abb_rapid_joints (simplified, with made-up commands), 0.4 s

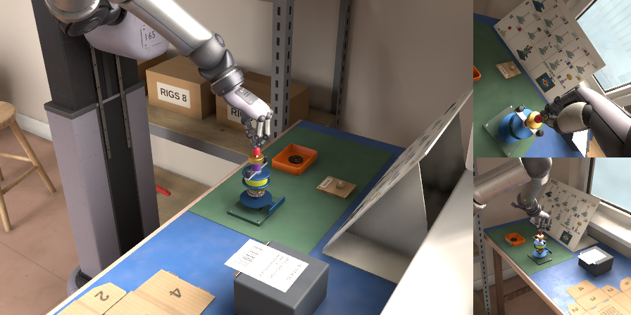R joints 132 34 32 131 48 44 -73, 446 -82 162, 0 0 -100, 99 11 0, 0, tips 13 36 103, 20 41 105, 5 40 104, -8 34 53. Torso joints 744. Base. Camera 931 -831 652, -50 70 -51, 82 57 -1
MoveAbsJ [132.0,34.3,31.5,130.7,47.6,44.2,-73.5], v10, fine, tool0;
g_MoveTo 0.0;
Set_thumb [13.0,36.4,103.4];
Set_index [20.3,41.5,105.0];
Set_middle [4.8,40.2,104.0];
Set_ring [-8.2,33.8,52.6];
Set_torso [744.3];
Set_base [0.0,0.0,0.0];

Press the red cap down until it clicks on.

MoveAbsJ [156.1,42.9,22.8,138.9,66.7,41.2,-92.0], v300, fine, tool0;
g_MoveTo 44.4;
Set_thumb [13.1,4.6,104.3];
Set_index [20.8,72.7,106.0];
Set_middle [6.0,70.3,105.9];
Set_ring [-8.2,33.8,55.6];
Set_base [0.2,0.0,0.0];
